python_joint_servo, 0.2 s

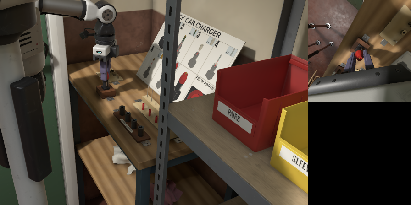R joints -65 106 98 105 76 79 -143, 716 113 928, -1 0 -100, 96 26 -1, 23. Torso joints 641. Base. Camera -182 -533 1447, 78 39 -49, 47 -88 5
arm.servo_j([-1.138, 1.846, 1.708, 1.836, 1.329, 1.384, -2.492])
arm.gripper.move(0.023)
torso.move(0.641)
base.move(0.000, 0.000, 0.000)

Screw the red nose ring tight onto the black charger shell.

arm.servo_j([-1.141, 1.804, 1.683, 1.839, 1.370, 1.418, -2.122])
arm.gripper.move(0.018)
torso.move(0.643)
